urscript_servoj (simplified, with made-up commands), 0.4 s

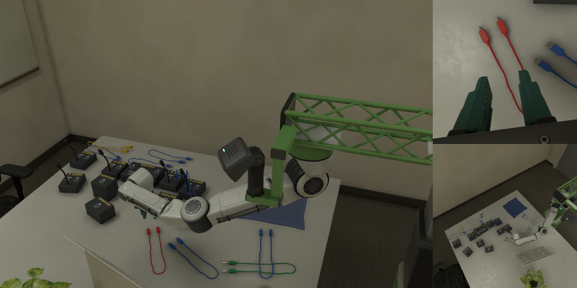R joints -32 69 79 53 -77 -78 -127, 961 -34 169, 7 -22 -97, -95 -31 0, 34. Torso joints 487. Base. Camera 183 1110 1314, 32 -79 -51, -93 -36 -3
servoj([-0.5605, 1.2061, 1.3735, 0.9303, -1.3518, -1.3610, -2.2109])
rq_move(163)
set_torso([0.487])
set_base([0.000, 0.000, 0.0000])

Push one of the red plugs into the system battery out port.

servoj([-0.7059, 0.9239, 1.2732, 1.0041, -1.4601, -1.0377, -2.0845])
set_base([0.000, 0.000, 0.0002])
